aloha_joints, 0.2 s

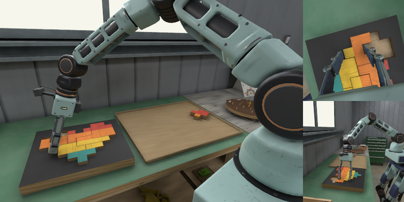R joints 4 56 37 84 -23 36 -40, 598 283 63, 10 32 -94, 96 -28 1, 66. Torso joints 414. Camera -15 362 438, 70 -60 -37, -64 -77 3
[0.066, 0.979, 0.643, 1.472, -0.406, 0.626, -0.699, 0.48, 0.414]

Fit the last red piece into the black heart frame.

[0.074, 0.948, 0.658, 1.472, -0.393, 0.658, -0.701, 0.48, 0.414]
